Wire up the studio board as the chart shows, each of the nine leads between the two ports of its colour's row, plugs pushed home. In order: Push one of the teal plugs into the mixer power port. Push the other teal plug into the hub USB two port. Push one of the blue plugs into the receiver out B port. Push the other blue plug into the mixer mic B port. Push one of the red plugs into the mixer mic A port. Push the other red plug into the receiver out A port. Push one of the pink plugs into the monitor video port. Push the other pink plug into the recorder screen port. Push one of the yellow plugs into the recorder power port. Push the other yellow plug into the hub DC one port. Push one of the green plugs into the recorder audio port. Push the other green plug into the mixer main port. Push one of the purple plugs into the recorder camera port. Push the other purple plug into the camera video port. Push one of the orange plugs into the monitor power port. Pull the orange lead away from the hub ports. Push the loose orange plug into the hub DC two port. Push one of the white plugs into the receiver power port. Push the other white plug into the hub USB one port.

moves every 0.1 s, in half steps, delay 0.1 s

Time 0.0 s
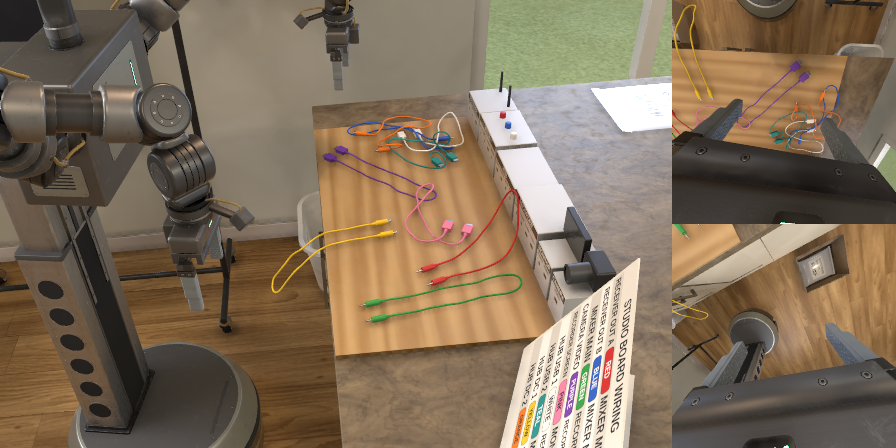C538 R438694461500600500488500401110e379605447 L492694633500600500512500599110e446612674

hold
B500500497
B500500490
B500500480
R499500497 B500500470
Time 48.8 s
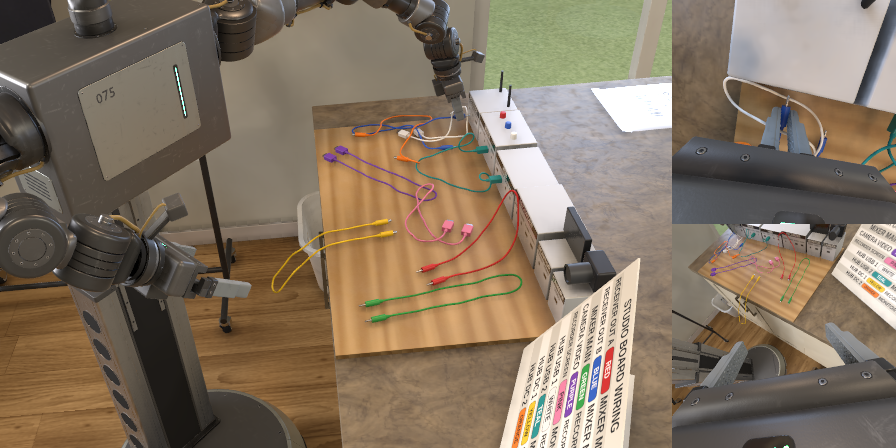C538 R449671441551566555574500432110e357598387 L568745668526597502507500400011e501641648

L512498502
L510498501
L510500501
L513500500
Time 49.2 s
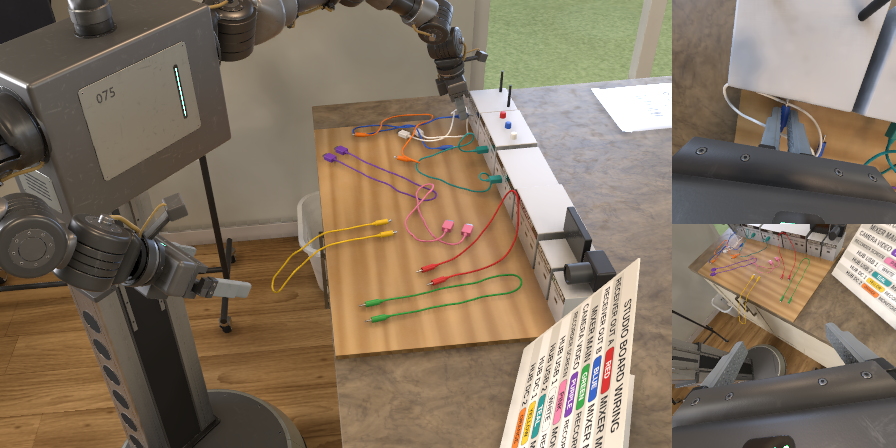C538 R449671441551566555574500432110e357598387 L570745669525597502507500400011e503641647

L513498500
L515500501
L516500502
L516500502
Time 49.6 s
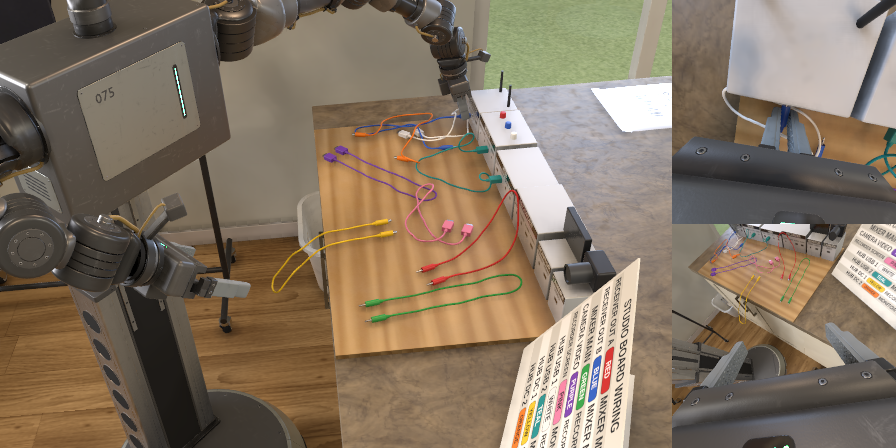C538 R449671441551566555574500432110e357598387 L571745669525597502507500400011e505642645

L518500502
R504500501 L522500504
L527500503
L527500503
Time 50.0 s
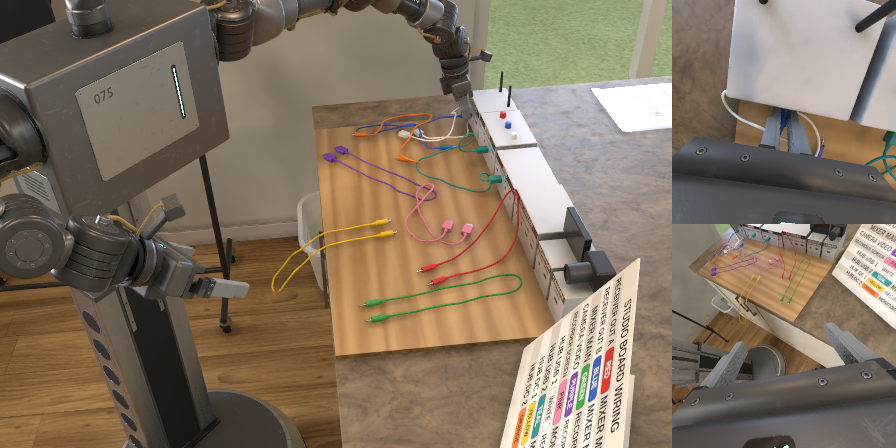C538 R448671441551566555574500432110e357598387 L573745669524597501507500400011e507644643

L527500503
L504502501501500496500
hold
hold
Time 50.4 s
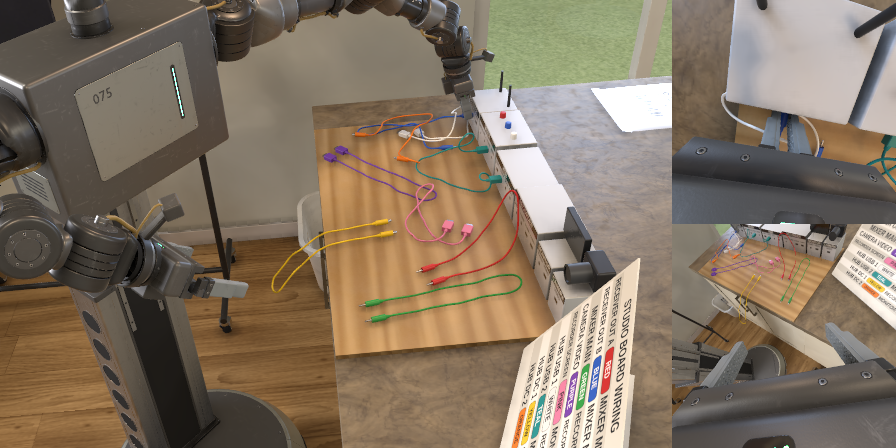C538 R448671441551566555574500432110e357598387 L573745669524597502507500400011e506643644

hold
hold
hold
L500500500499500496500
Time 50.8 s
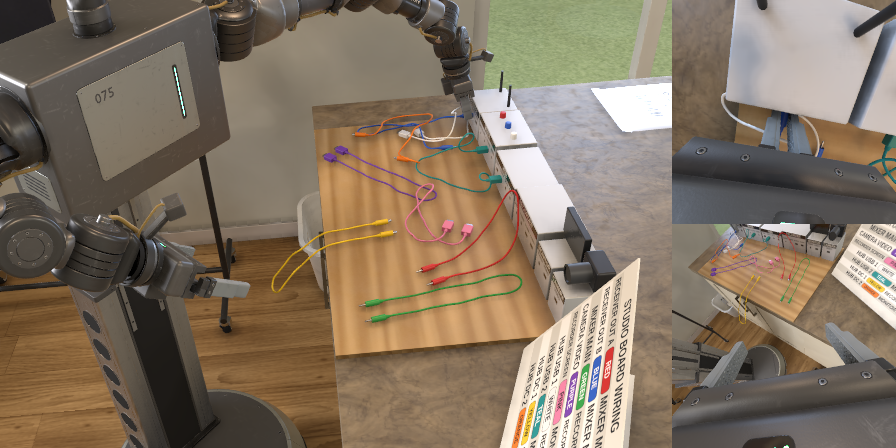C538 R448671441551566555574500432110e357598387 L573745669524597502507500400011e506643643

R504500501 L496500499
L494500498
hold
hold
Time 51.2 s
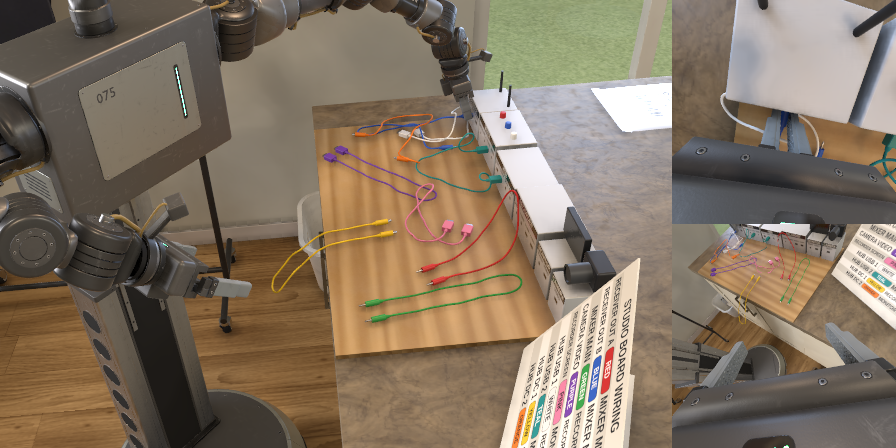C538 R449671441551566555574500432110e357598387 L573745669527596502507500400011e504642645

L494498498
hold
hold
L498498499500500500500
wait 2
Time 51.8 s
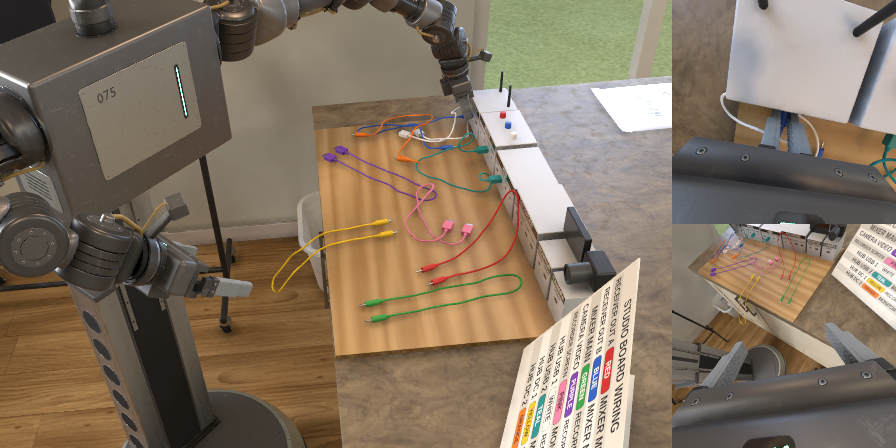C538 R449671441551566555574500432110e357598387 L573745669527596502508500400011e505642645

hold
L500498500
hold
hold
hold
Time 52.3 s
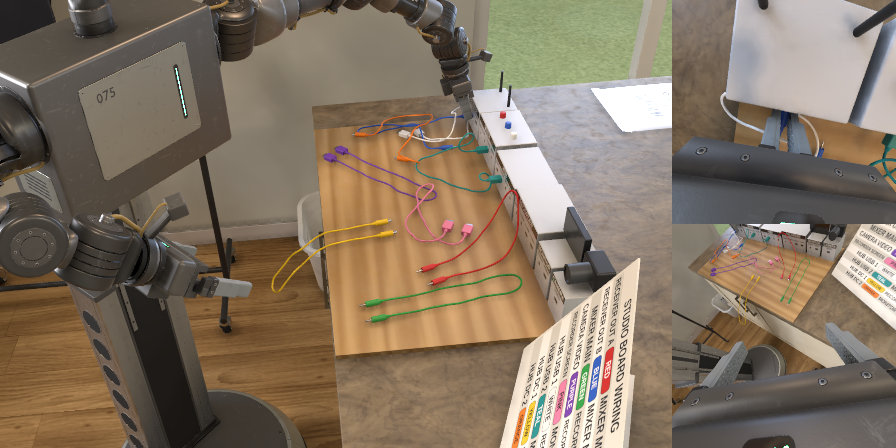C538 R449671441551566555574500432110e357598387 L573745669526596502507500400011e505642645

L500500500500500500510
L500500500500500500509
hold
hold
L498496499
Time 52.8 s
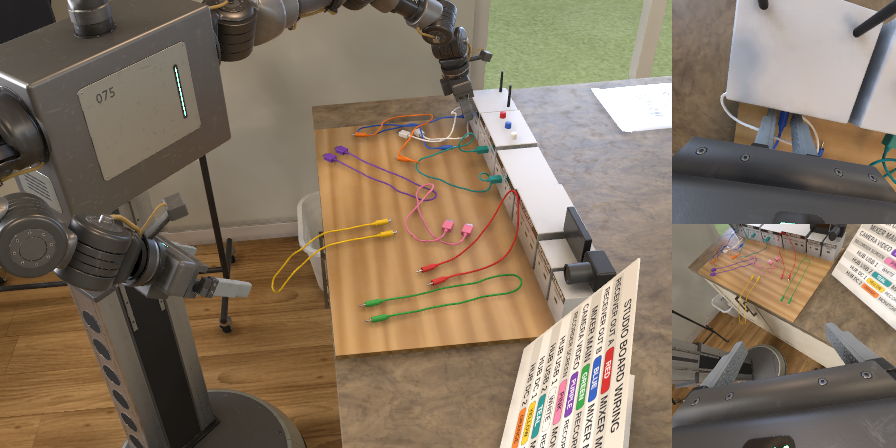C538 R449671441551566555574500432110e357598387 L573745669526596502507500400020e505642645

L496486501
L489474500
L482456498
L472446494499500502507
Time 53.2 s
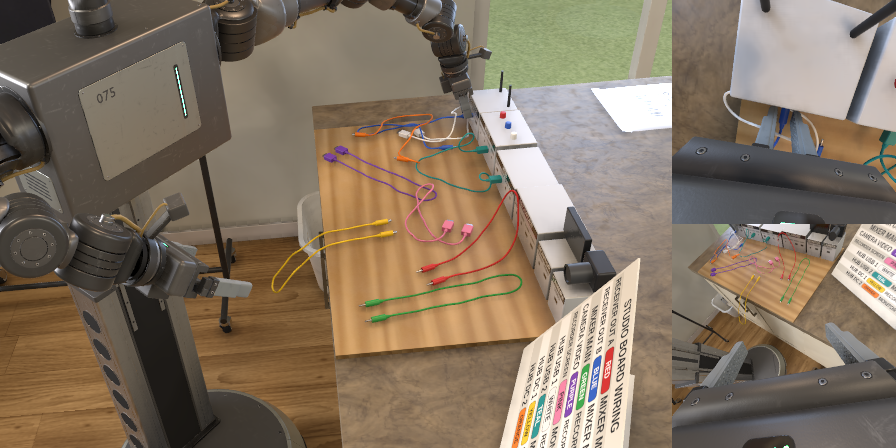C538 R449671441551566555574500432110e357598387 L571741669526596502508500400020e501640649

L462454482
L451470464
L441486439499500502500
L439498421499500504500e451496529
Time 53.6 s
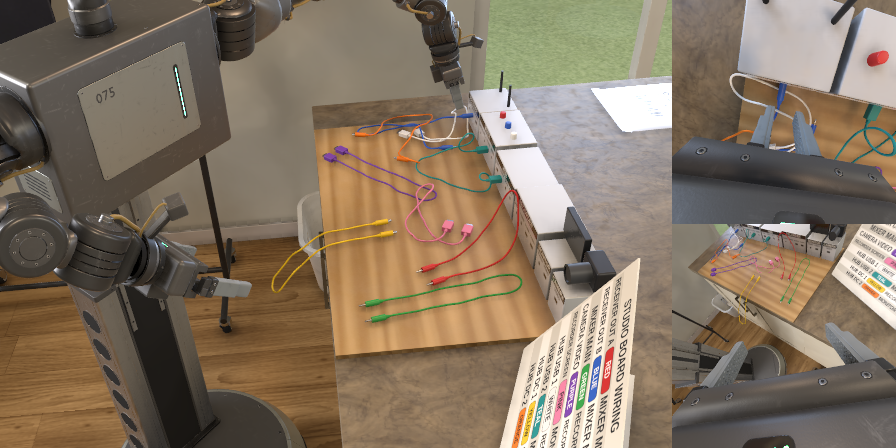C538 R449671441551566555574500432110e357598387 L563733664526597502508500400027e489636657

L441508415
L450512425499500504500
L463518449
L482520472499500502500
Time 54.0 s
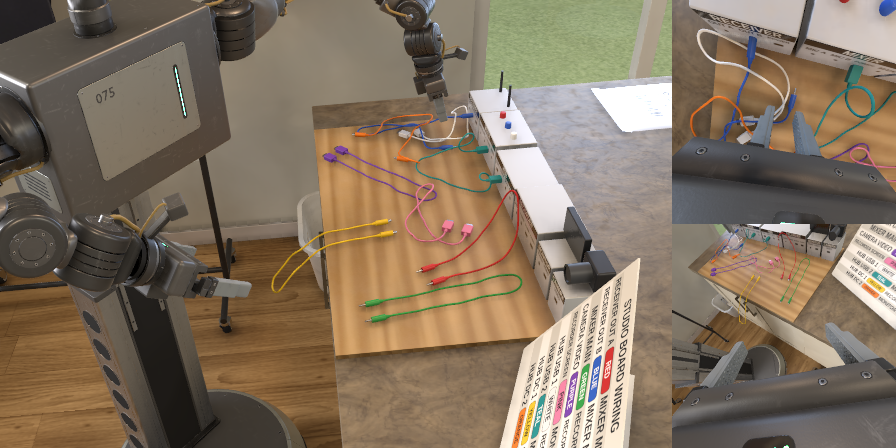C538 R449671441551566555574500432110e357598387 L551734648524597502508500400027e484635660

L493516489
L498510495
hold
hold
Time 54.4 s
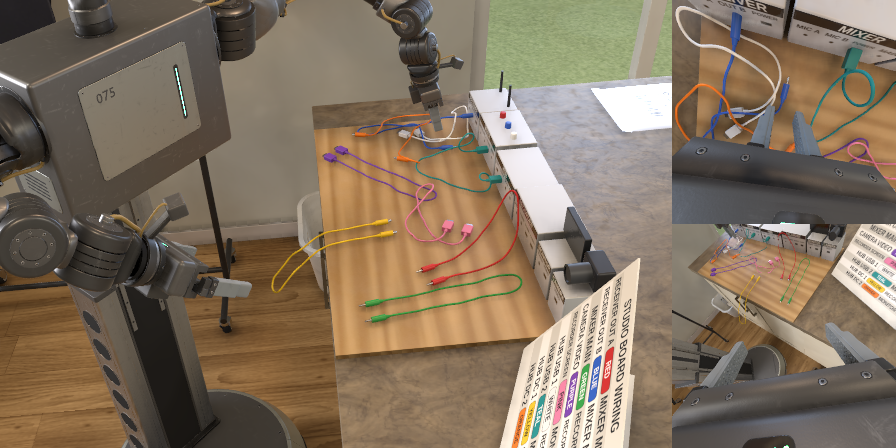C538 R449671441551566555574500432110e357598387 L550737645523597502508500400027e484636659

L502500501500500500494
L518502502
L539504503500502500500
L557510505500504500494
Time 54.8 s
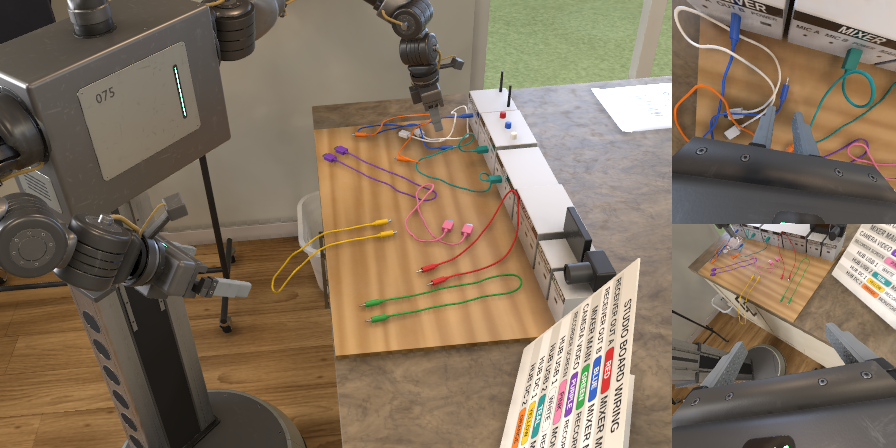C538 R449671441551566555574500432110e357598387 L552737646523597502508500400021e488636658

L564518504
L558528504500504500495
L545536503
L528544504500502500497
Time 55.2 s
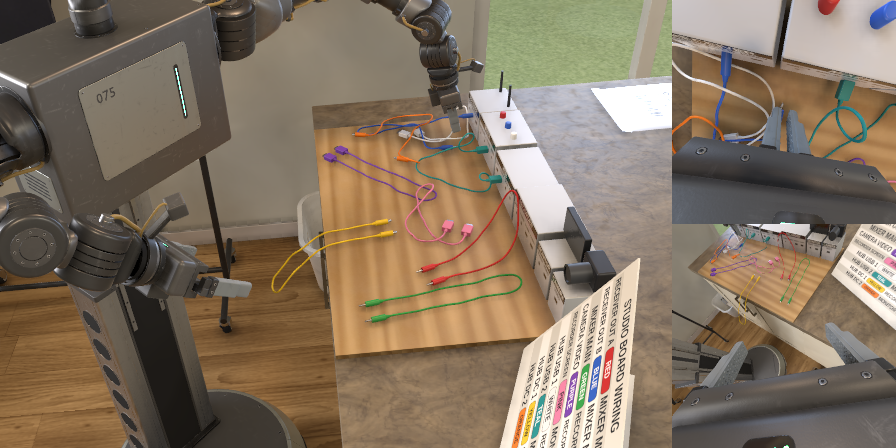C538 R449671441551566555574500432110e357598387 L564742647523597501505499400009e499639650

L515548501
L504544501501500498497
L500538500
L500524500
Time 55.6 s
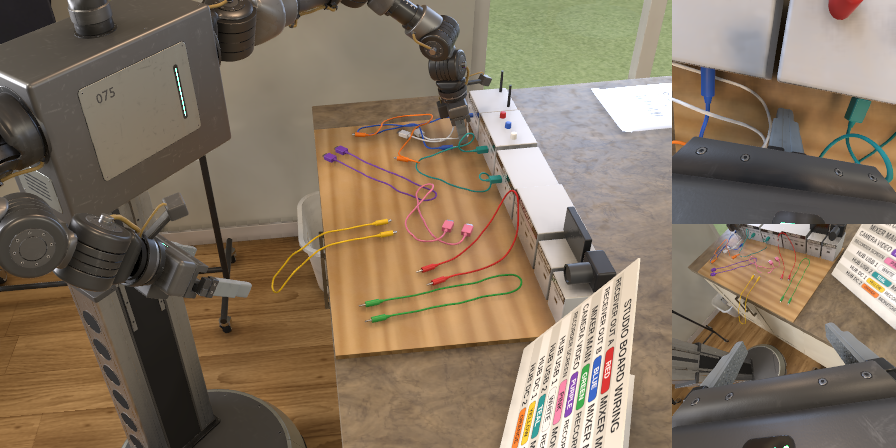C538 R449671441551566555574500432110e357598387 L567752647523597500504499400000e505642645

L500514500500500500520
hold
hold
hold
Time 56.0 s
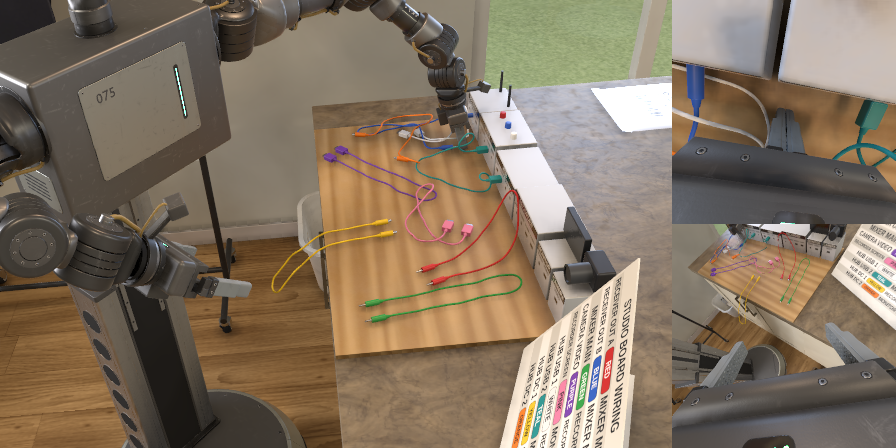C538 R449671441551566555574500432110e357598387 L567754647523597501504500400015e506643644

hold
hold
L498500499
L490500499
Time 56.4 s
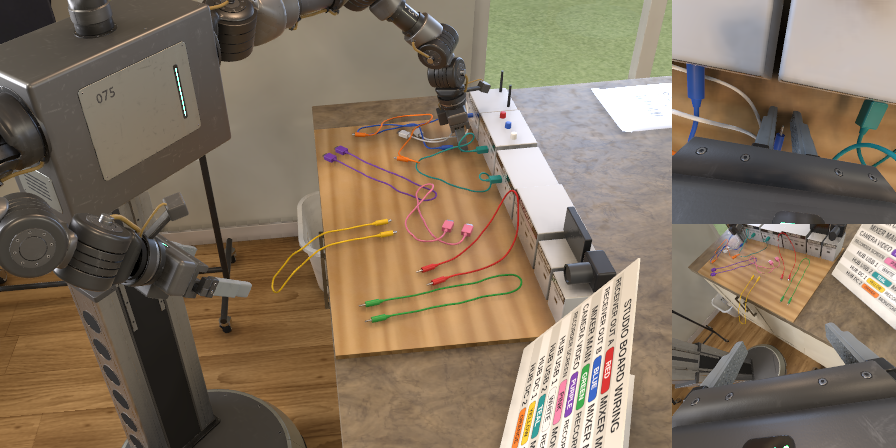C538 R449671441551566555574500432110e357598387 L567754647523597501504500400020e506643644

L479500499
L471500498
L470500500
L471500498
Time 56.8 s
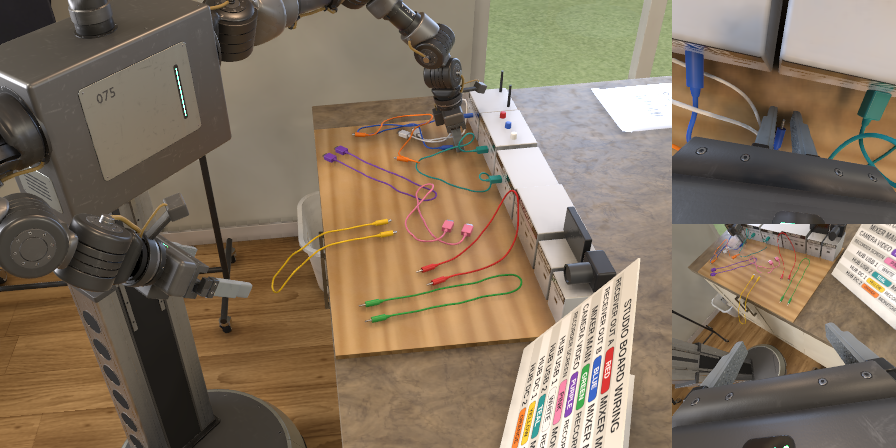C538 R449671441551566555574500432110e357598387 L563754646523597501504500400020e503641647

L472500501
L473500499
L475500500
L484500498
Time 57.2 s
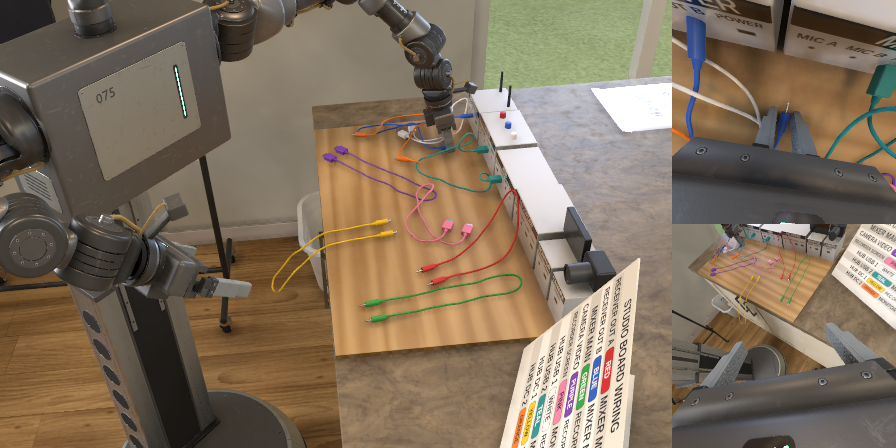C538 R449671441551566555574500432110e357598387 L558754646523597501504500400020e499640650

hold
hold
L500500500500500500494
hold
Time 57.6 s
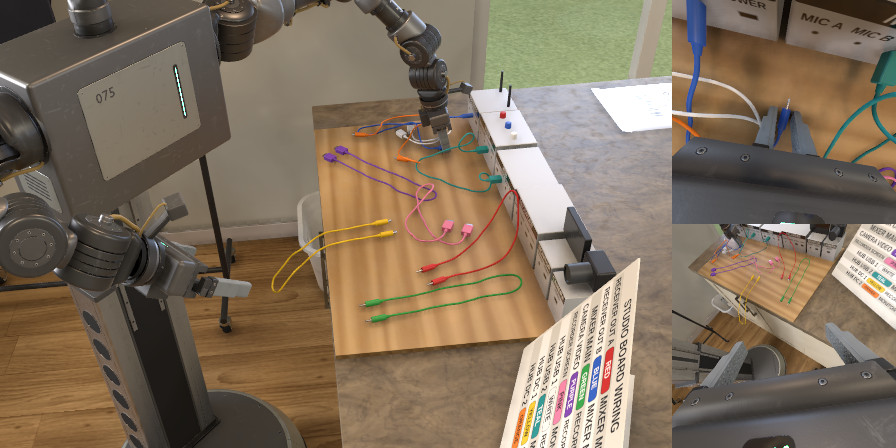C538 R449671441551566555574500432110e357598387 L556754646523597501504500400020e499639650

hold
hold
L500500500500500500495
hold
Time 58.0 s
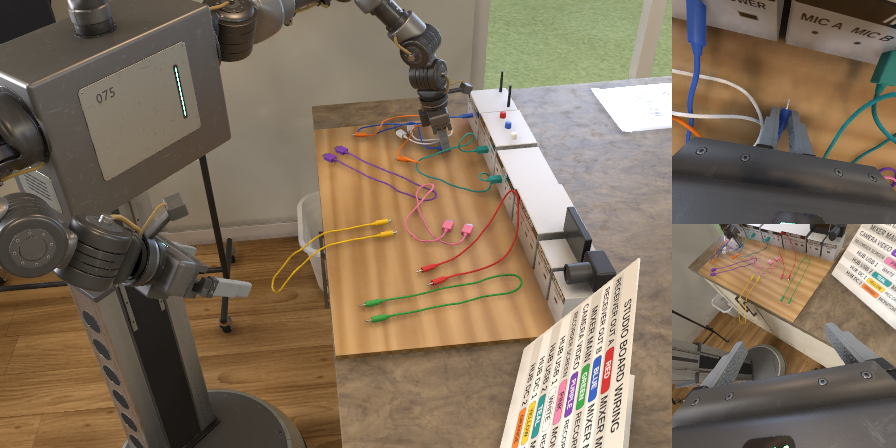C538 R449671441551566555574500432110e357598387 L556754646523597501504500400012e499639650

L500500500500500500497
hold
L500500500500500500497
L500500500500500500497
L500500500500500500497
L500500500500500500497
L500500500500500500497
L500500500500500500497
L500500500500500500497
L500500500500500500497
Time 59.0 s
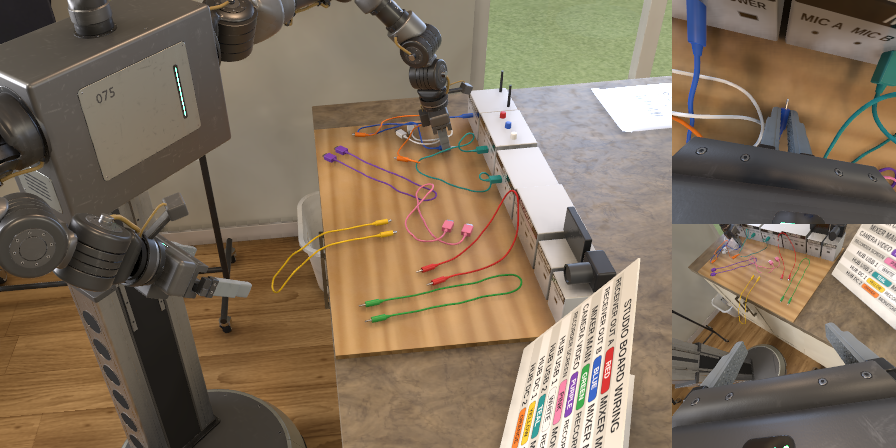C538 R449671441551566555574500432110e357598387 L556754646523597501504500400011e499639650

L500500500500500500497
L504496499500498500497
L513492500501498498497
L521486501501500498504
L525482500
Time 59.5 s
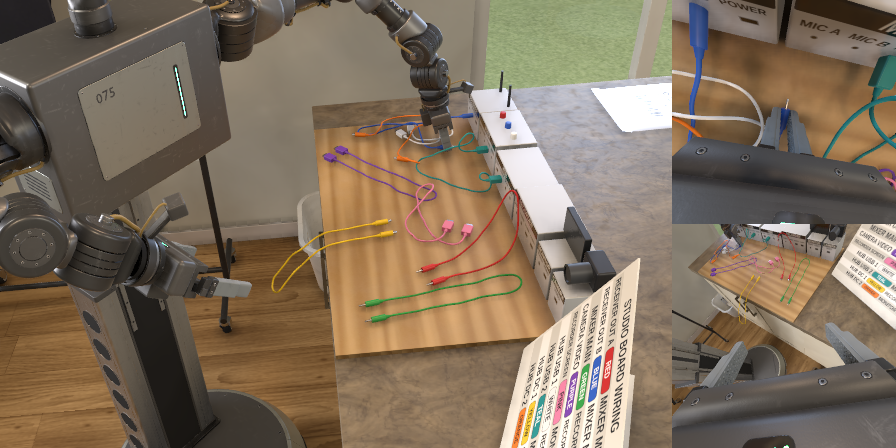C538 R449671441551566555574500432110e357598387 L558753646524597501505500400011e499639650

L530476500
L534472501
L532470501
L527470501
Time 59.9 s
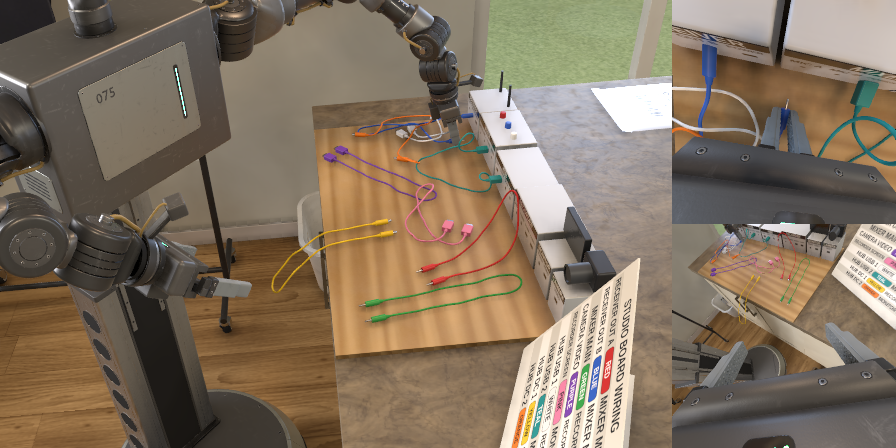C538 R449671441551566555574500432110e357598387 L564748647524597501505500400011e501639649

L521470501
L511472500
L501468496
L497454490500498500500
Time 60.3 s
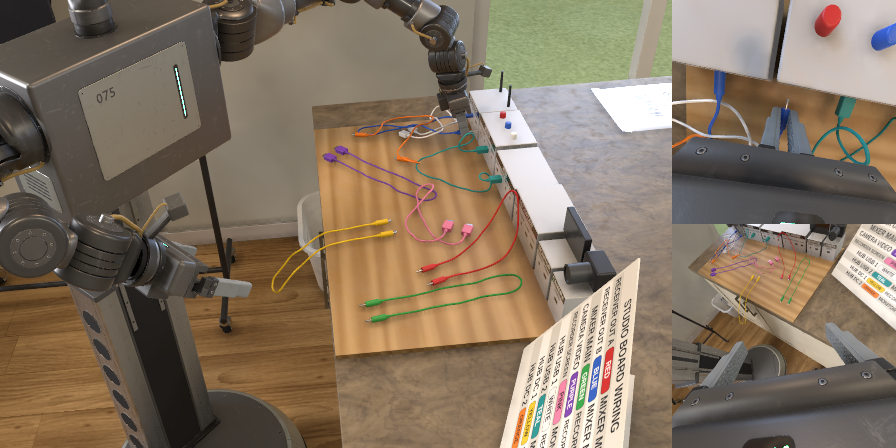C538 R449671441551566555574500432110e357598387 L568742647524597501505500400011e500638650

L490450480501498498500
L482460460501496498500
L481480451501496498500
L487500453
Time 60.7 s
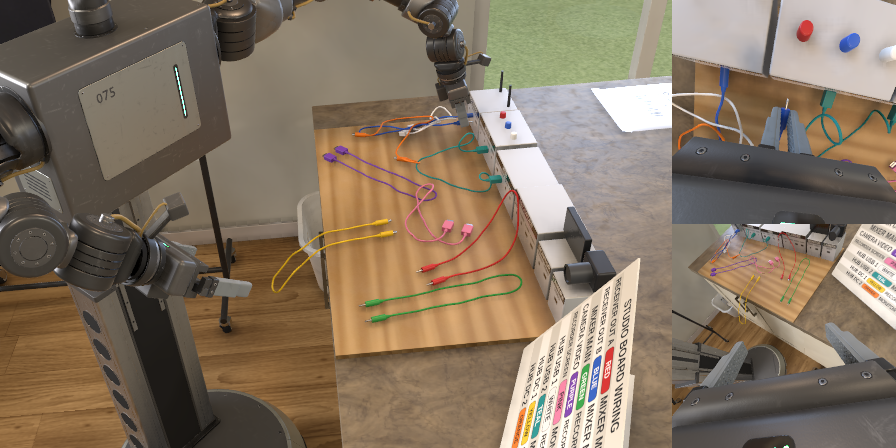C538 R449671441551566555574500432110e357598387 L565734641525597502507500400011e495636653

L497520467500498500500
L512536485
L520542497
L521540501
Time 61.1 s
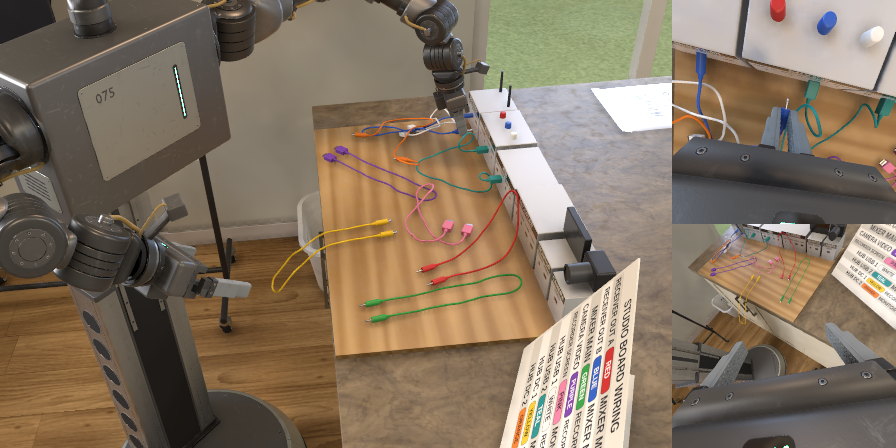C538 R449671441551566555574500432110e357598387 L566738635525597502508500400011e500638650

L516530502
L510520501
L504510499
hold
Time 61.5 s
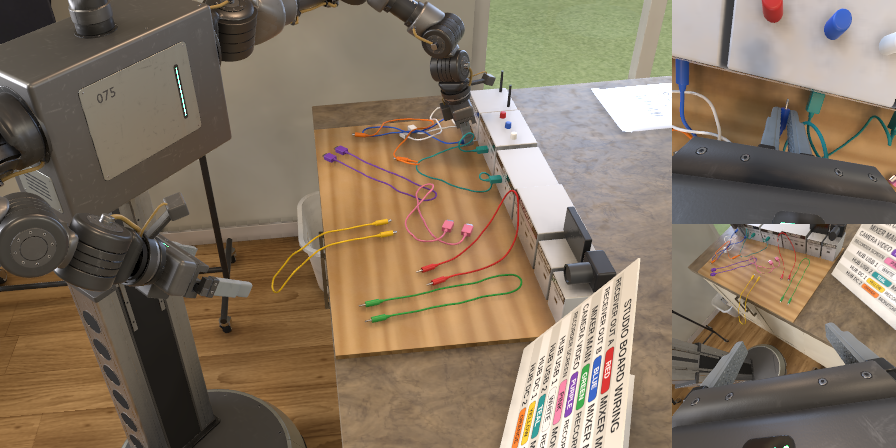C538 R449671441551566555574500432110e357598387 L569744636525597502508500400011e503640647

L500500500
hold
hold
hold
hold
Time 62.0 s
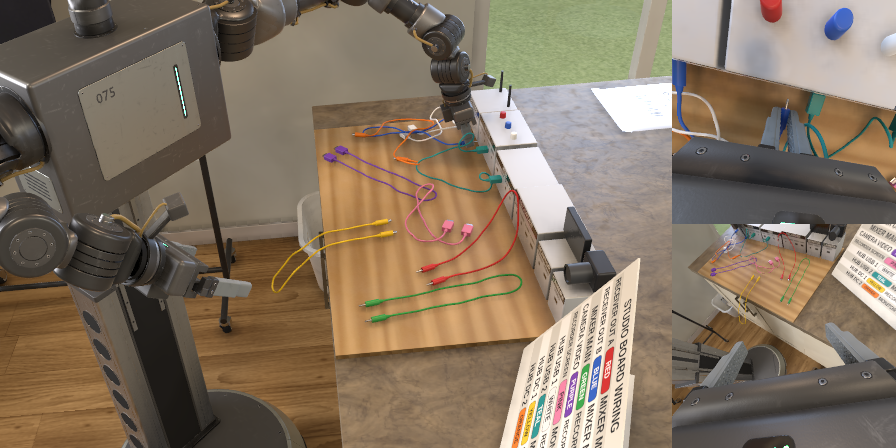C538 R449671441551566555574500432110e357598387 L569745636526597502508500400011e503640646

L502498501500500500490
L504498501499500504500
L506500500498500506500
L510500501
L512500502
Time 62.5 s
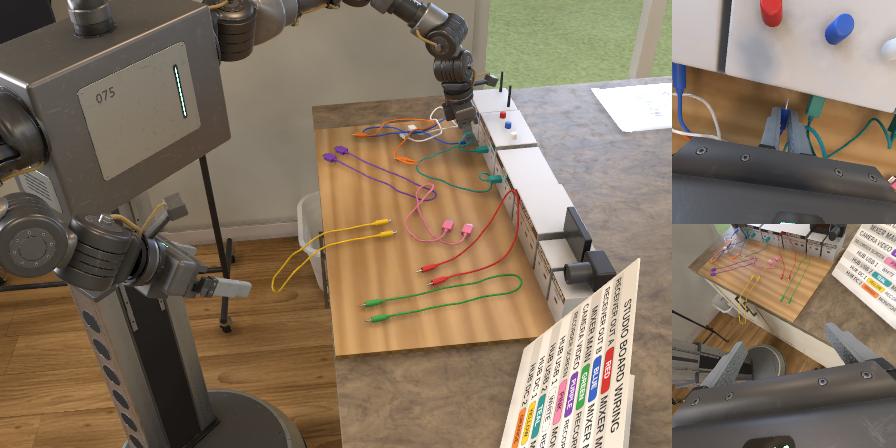C538 R449671441551566555574500432110e357598387 L570745636523597502508500400011e505640645

L510500501
L510498501
L510498501
L511500500
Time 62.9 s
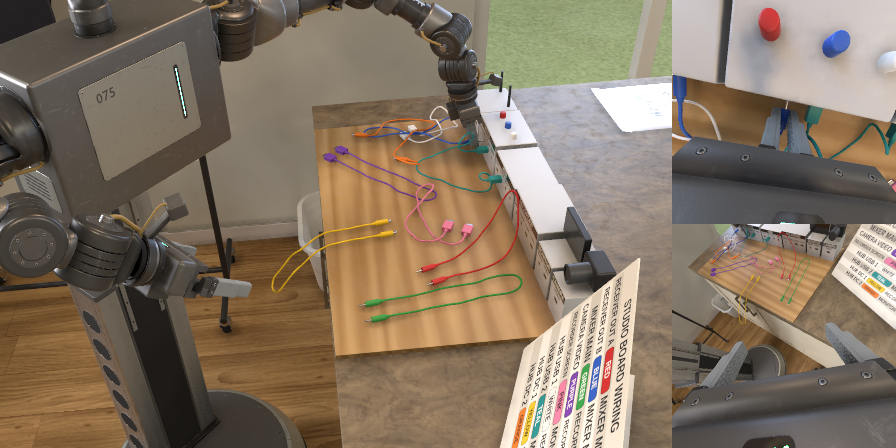C538 R449671441551566555574500432110e357598387 L572744636523597501508500400011e506641644

L511500500
L511500500
L513498500
L515498501
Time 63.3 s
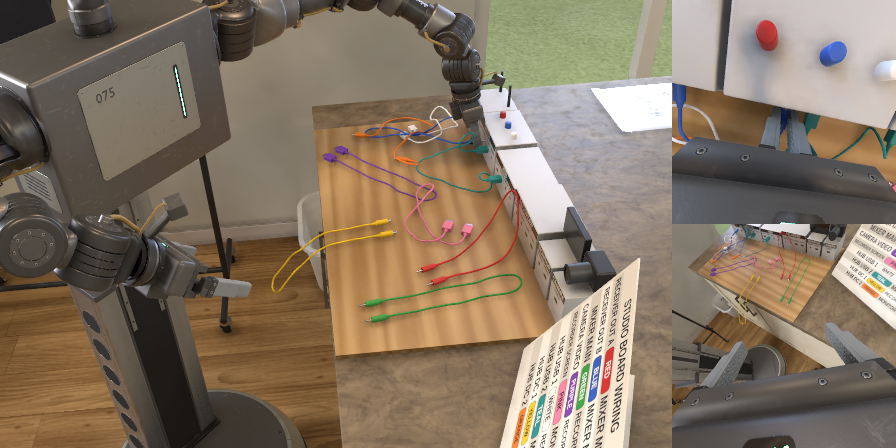C538 R449671441551566555574500432110e357598387 L574745636522597502508500400011e508642642

L516500502
L516500502
L518500502
L522500504
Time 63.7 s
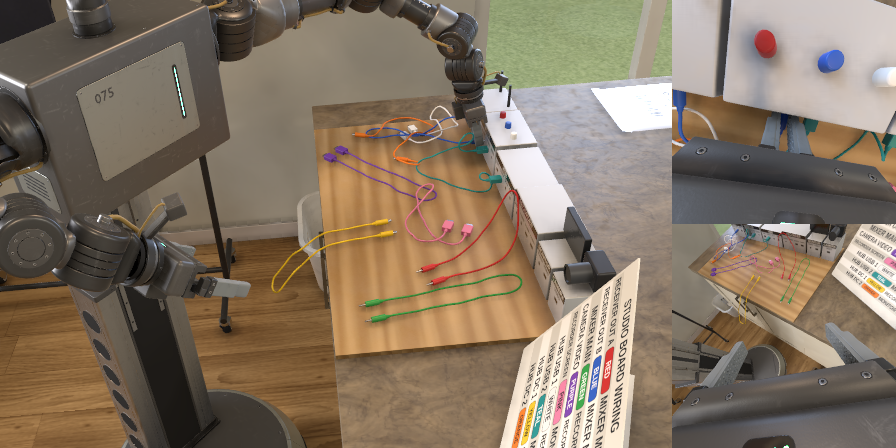C538 R448671441551566555574500432110e357598387 L575745636521598501508500400011e509642641

L527500503
L527500503
L527500503
L504502501501500498500
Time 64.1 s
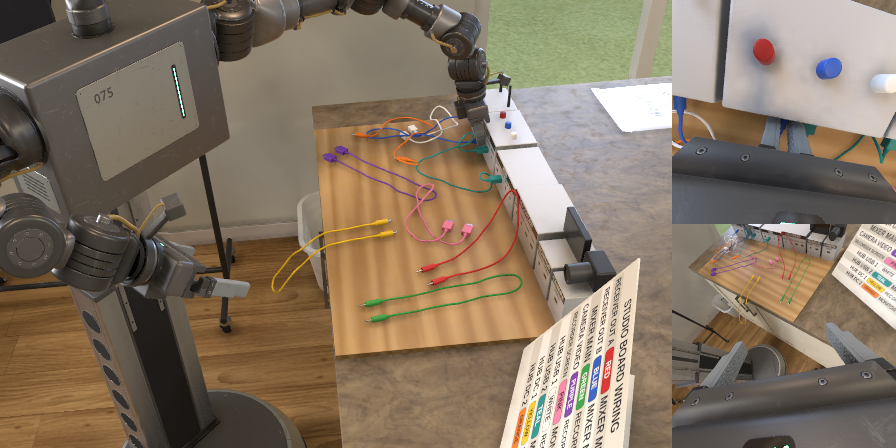C538 R448671441551566555574500433110e357598387 L576745636520598501508500400011e511643639

L504502501501500496500
hold
hold
hold
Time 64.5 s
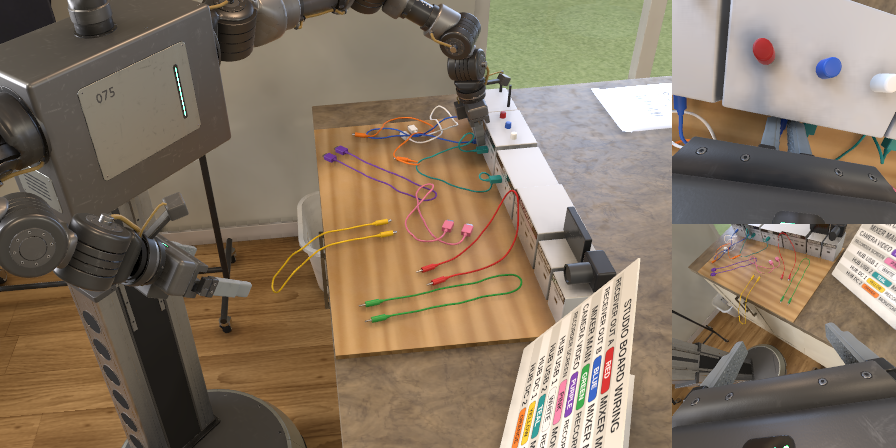C538 R449671441551566555574500432110e357598387 L576745636521598502507500400011e510642640

hold
L501500498499500496500
L496500499
L494498498
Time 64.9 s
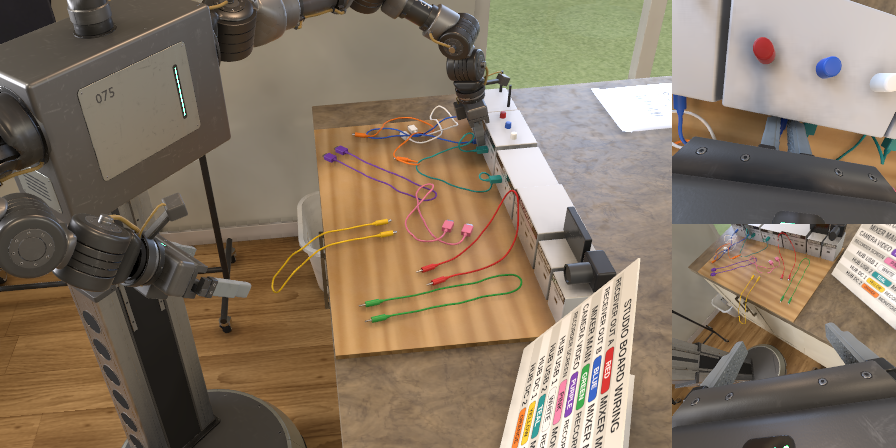C538 R449671441551566555574500432110e357598387 L576745636523597502508500400011e509642641

L494498498
hold
L494498498
hold
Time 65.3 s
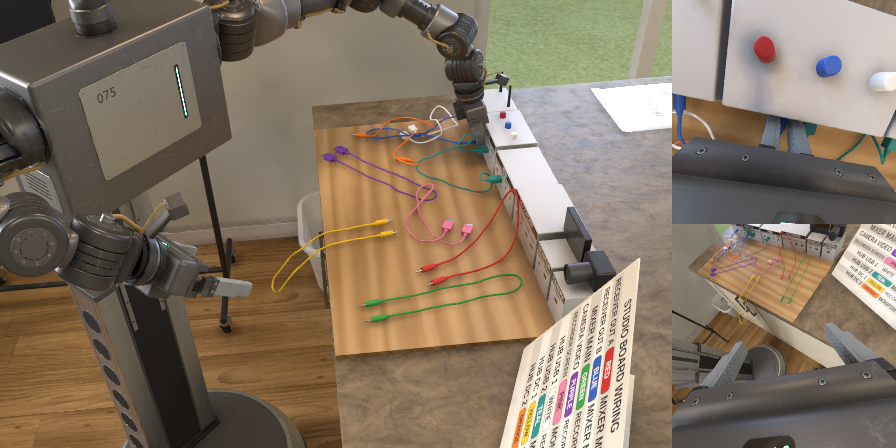C538 R449671441551566555574500432110e357598387 L576745636524597502508500400011e508642642

L498498499500500500500
hold
hold
R500500500
hold
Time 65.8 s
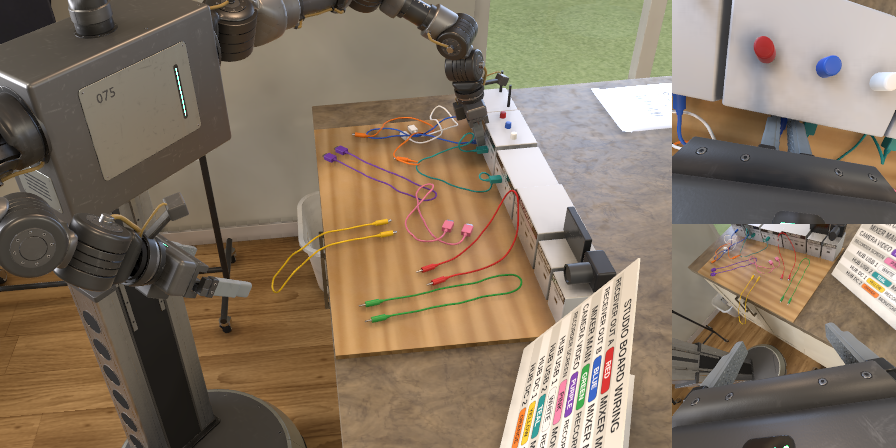C538 R449671441551566555574500432110e357598387 L576745636524597502508500400011e508642642

hold
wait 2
L500498500500500500510
L500498500500500500508
hold
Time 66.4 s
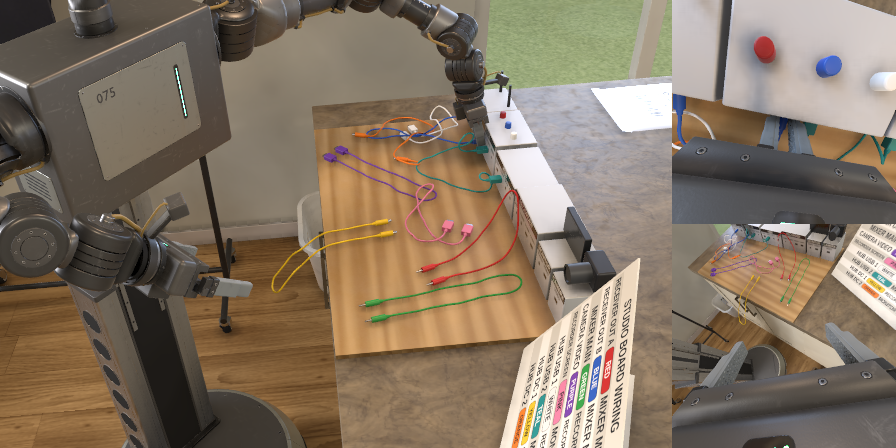C538 R449671441551566555574500432110e357598387 L576745636524597502508500400021e508642641

hold
L498498499
L494488500
L489474500
L482454498
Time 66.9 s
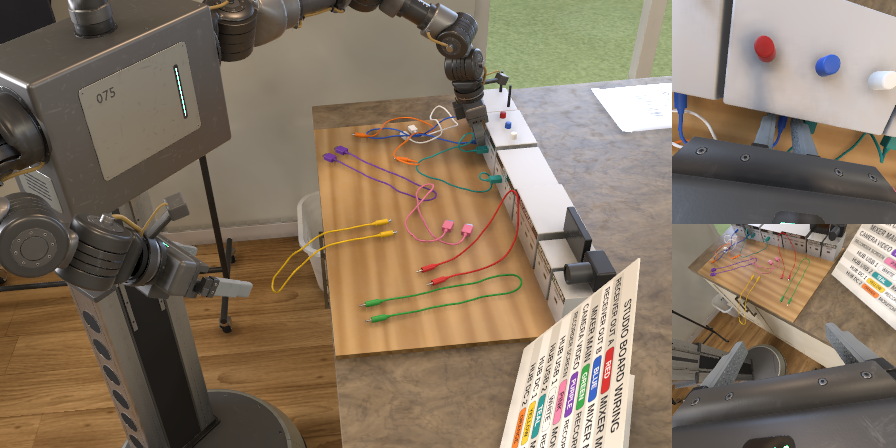C538 R449671441551566555574500432110e357598387 L575743637524597502508500400021e507641643

L475444491500504500508
L466454475499518502500
L462474453499536502500
L462490421502560501500
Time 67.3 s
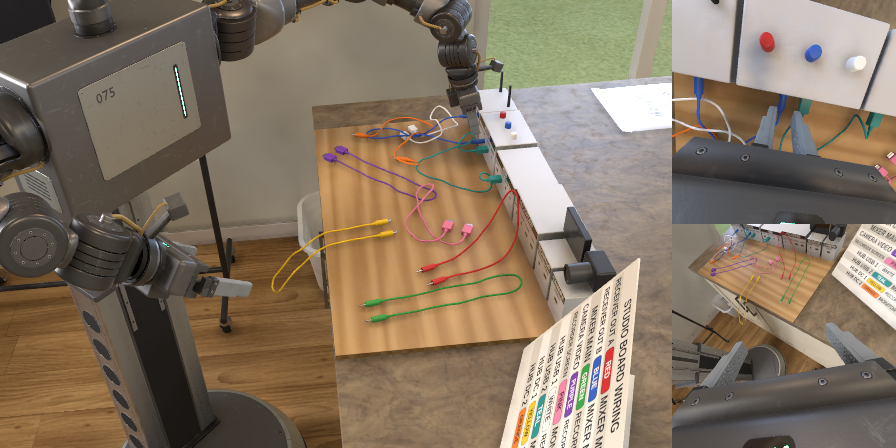C538 R449671441551566555574500432110e357598387 L570734633524597500499500400027e500637649

L462498391500582500500
L461500370499600502500
L460500361499608502500
L459500358500610500500
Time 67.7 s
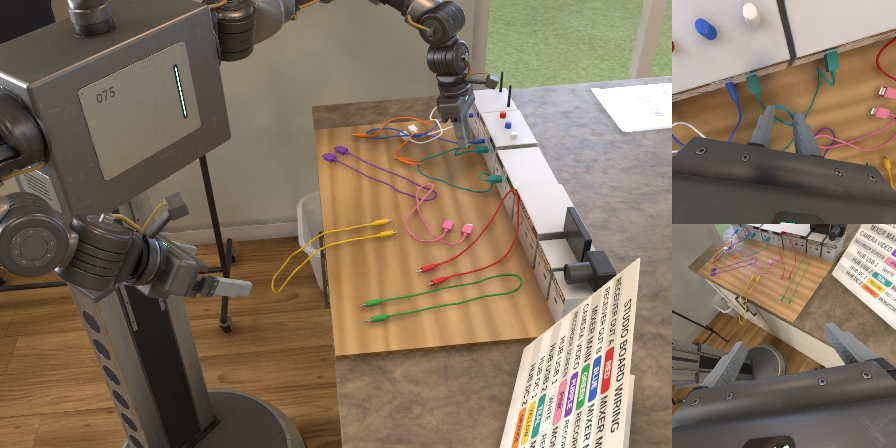C538 R449671441551566555574500432110e357598387 L562733610519597487442501418027e503638647

L457500358497610501500
L458500360497610501500
L461500359499610502500e566514426
L461500359500610500500
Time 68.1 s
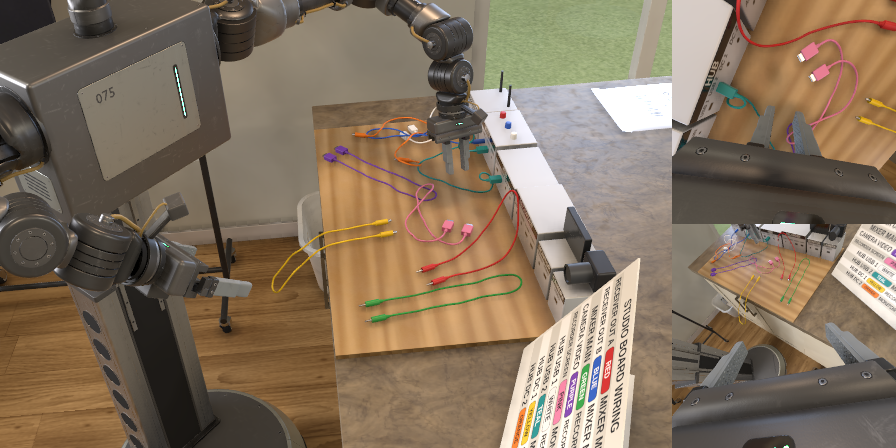C538 R449671441551566555574500432110e357598387 L553733581504597477401500484027e514641636

L460498356500612500500
L456502359499610502500
L460500367499604502500
L465504382500594500500e553502368
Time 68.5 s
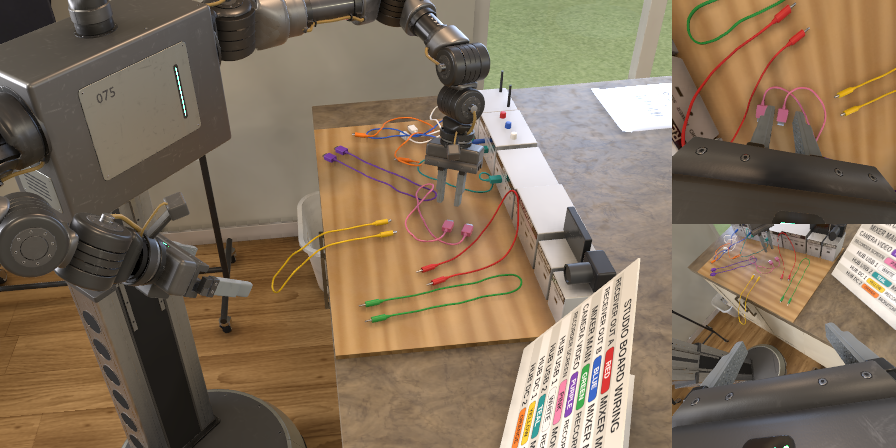C538 R449671441551566555574500432110e357598387 L545733552486597481419500558027e528644612

L471512403500578500500e538498382
L480516436500552500500e520504418
L489518464500530500500
L496514488
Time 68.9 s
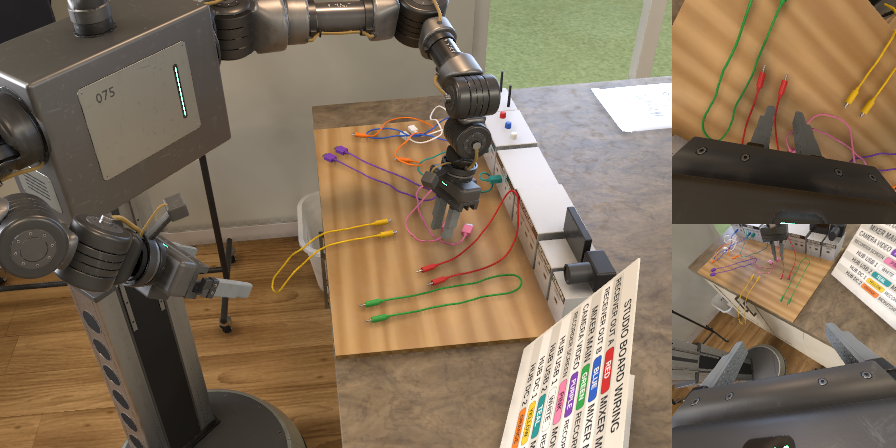C538 R449671441551566555574500432110e357598387 L539736534479597490456500590027e534645593

L498510499
hold
hold
hold
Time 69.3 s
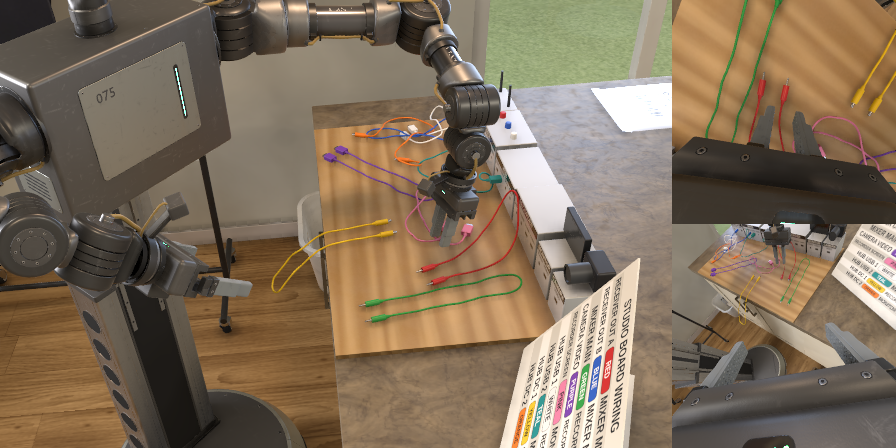C538 R449671442551566555574500432110e357598387 L539737534479597490459500591027e534645592

hold
hold
L491506495499502502500
L480514491
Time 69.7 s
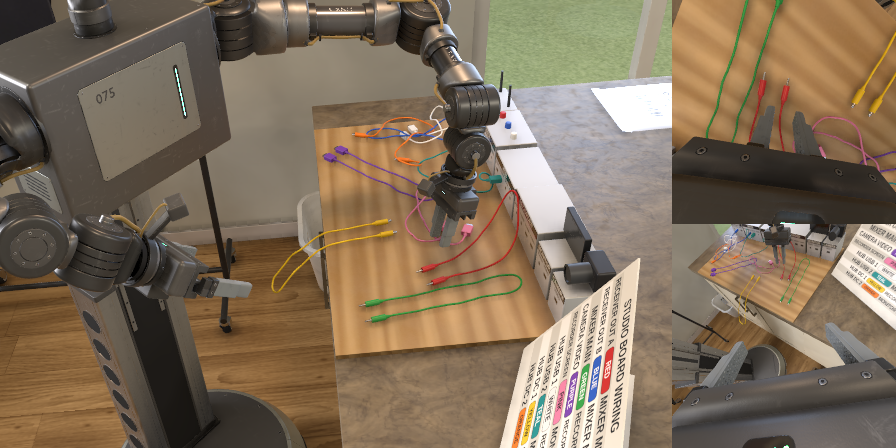C538 R449671441551566555574500432110e357598387 L539737533479597490459500591027e534645592

L475528487
L479538488
L486548493
L492554497498500499500
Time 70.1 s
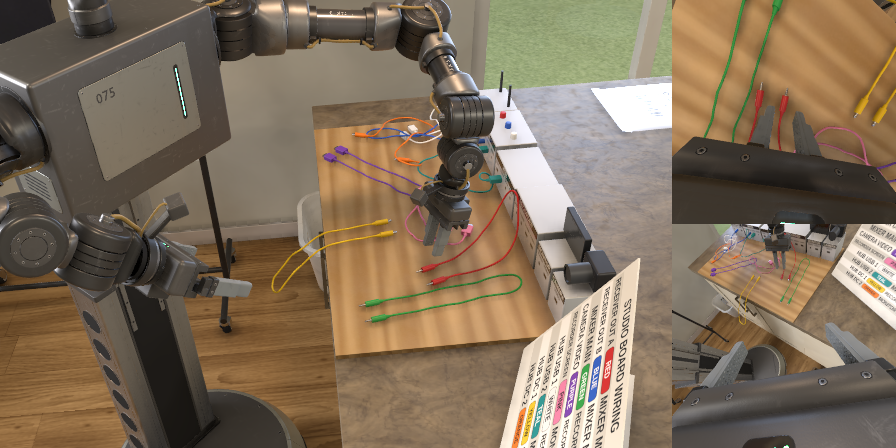C538 R449671441551566555574500432110e357598387 L534744531478597490459500591027e534650589

L497550501
L499540502
L498526499
L498514499500500500494
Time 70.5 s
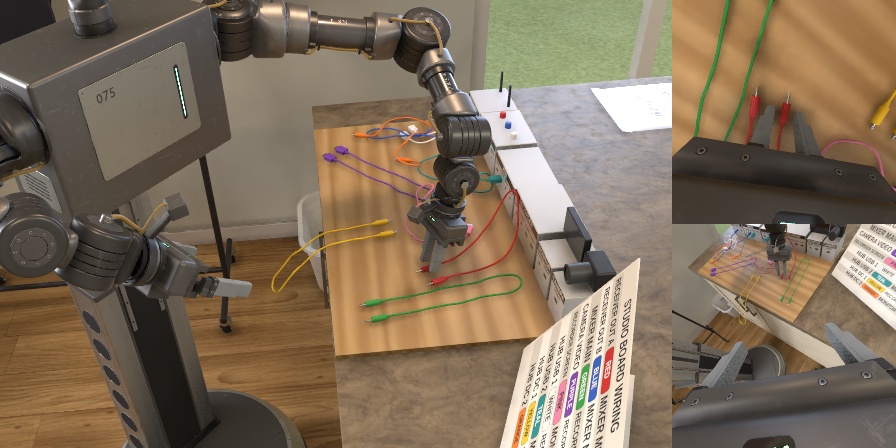C538 R449671441551566555574500432110e357598387 L534753531478597490460500591027e533655588

L501504498
hold
L500502500500500500494
hold
